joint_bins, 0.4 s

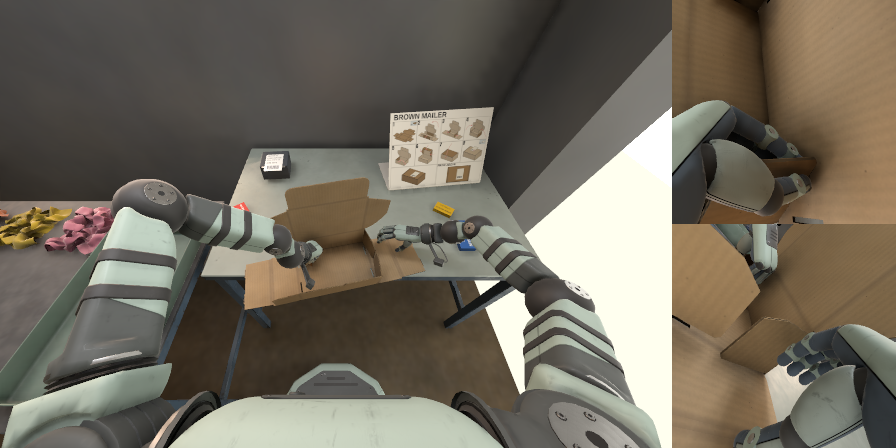R joints 55 45 114 65 47 -37 -148, 539 -179 821, 11 43 -89, 23 86 45, 62, tips 13 1 104, 17 76 105, 3 76 105, -10 77 102. L joints 102 18 42 105 28 30 -58, 491 87 795, 9 27 -96, -75 65 11, 0, tips 11 -28 104, 17 -40 103, 4 -39 103, -11 -38 102. Torso joints 737. Base. Head 0 52. Camera 128 -2 1464, 61 0 -79, 0 -100 0

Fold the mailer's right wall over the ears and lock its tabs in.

99 139 148 182 104 169 157 194 128 128 128 128 128 128 128 128 128 128 128 128 128 128 128 128 128 128 128 0 131 117 121 127 134 124 129 132 126 128 129 128 128 128 128 128 128 128
